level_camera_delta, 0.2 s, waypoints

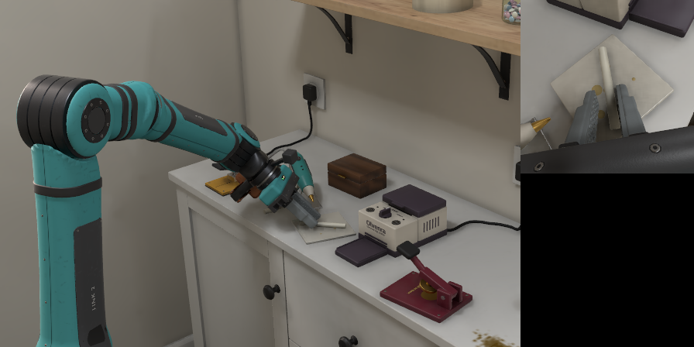R 55 845 1647, 69 71 -17, -25 0 -97, 22. Camera 869, -3 41 91, 100 7 0

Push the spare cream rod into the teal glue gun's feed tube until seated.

R500500500500500500500
